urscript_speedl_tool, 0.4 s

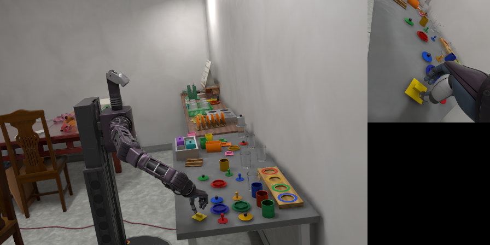R -17 704 1233, 3 100 2, 71 -3 71, 25, tips 13 20 105, 20 58 105, 5 58 105, -8 33 55, -18 33 50. Base. Camera 752, -3 25 97, 99 11 0

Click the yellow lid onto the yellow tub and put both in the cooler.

speedl(in_tool([0.005, -0.001, 0.053, 0.00, 0.00, 0.00]), a=5)
rq_move(218)
set_thumb([0.001, 0.020, 0.000])
set_index([0.001, -0.023, -0.001])
set_middle([0.000, -0.018, 0.002])
set_ring([0.000, 0.000, 0.000])
set_little([0.000, 0.000, 0.000])
set_base([0.000, 0.000, 0.000])
